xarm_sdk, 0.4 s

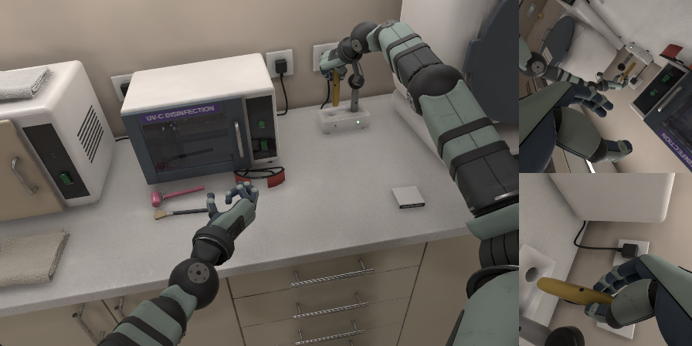R 606 -652 175, 11 -58 -80, 98 20 -1, 15, tips 12 24 105, 18 52 106, 3 52 106, -10 45 102. L 534 -102 196, 84 -54 1, 54 84 2, 44, tips 12 -11 104, 20 -67 105, 5 -67 105, -9 -34 55. Camera 150 226 642, 52 -57 -63, -79 -60 -10
right.set_servo_cartesian([605.6, -652.1, 174.7, -179.2, 36.4, 101.8])
right.set_gripper_position(163)
right.move_thumb(12.5, 23.7, 104.7)
right.move_index(18.3, 51.6, 105.6)
right.move_middle(3.4, 52.1, 105.5)
right.move_ring(-10.3, 45.3, 102.4)
left.set_servo_cartesian([533.6, -102.3, 195.8, 73.3, 88.7, 40.5])
left.set_gripper_position(463)
left.move_thumb(12.4, -10.9, 104.4)
left.move_index(19.5, -67.4, 105.4)
left.move_middle(5.0, -67.4, 104.9)
left.move_ring(-8.7, -33.5, 55.4)

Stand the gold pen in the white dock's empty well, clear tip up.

right.set_servo_cartesian([606.3, -651.2, 176.7, -179.4, 36.6, 101.8])
right.set_gripper_position(10)
right.move_thumb(14.3, 41.3, 99.5)
right.move_index(16.8, 41.0, 102.3)
right.move_middle(3.7, 45.7, 103.1)
right.move_ring(-10.3, 45.2, 102.4)
left.set_servo_cartesian([533.2, -100.8, 196.3, 68.8, 88.7, 36.1])
left.set_gripper_position(469)
left.move_thumb(11.8, -10.2, 104.4)
left.move_index(19.5, -67.6, 105.4)
left.move_middle(5.0, -67.4, 104.8)
left.move_ring(-8.8, -33.4, 54.8)
